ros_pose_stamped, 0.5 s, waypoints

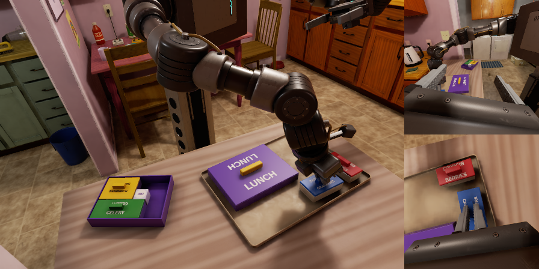R 676 -193 52, 14 40 -91, 95 -32 0, 11. L 492 82 349, -29 -95 -12, -90 32 -29, 110. Camera 833 -685 562, -63 49 -60, 67 73 -12
right_pose: {position: {x: 0.6757, y: -0.1934, z: 0.0524}, orientation: {x: -0.794, y: -0.568, z: -0.177, w: 0.124}}
right_gripper: {position: 0.0110}
left_pose: {position: {x: 0.4922, y: 0.0822, z: 0.3486}, orientation: {x: 0.349, y: -0.663, z: 0.468, w: 0.468}}
left_gripper: {position: 0.1100}

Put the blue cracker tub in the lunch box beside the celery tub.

right_pose: {position: {x: 0.6664, y: -0.2047, z: 0.1199}, orientation: {x: -0.813, y: -0.540, z: -0.181, w: 0.120}}
right_gripper: {position: 0.0003}
left_pose: {position: {x: 0.4922, y: 0.0821, z: 0.3486}, orientation: {x: 0.349, y: -0.663, z: 0.467, w: 0.468}}
